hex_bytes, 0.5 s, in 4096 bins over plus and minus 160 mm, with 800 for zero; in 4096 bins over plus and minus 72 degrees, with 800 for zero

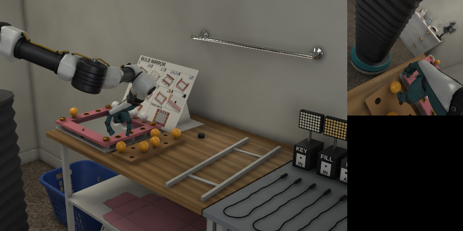R -212 675 1704, 0 100 0, -96 0 29, 49, tips 15 15 124, 24 78 125, 6 79 126, -10 40 66, -22 39 59. Base. Camera 779, 0 34 94, 100 1 0

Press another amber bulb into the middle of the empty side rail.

7F17E79FC8008008007CC800800800800800800800800800800800800800800800800800800
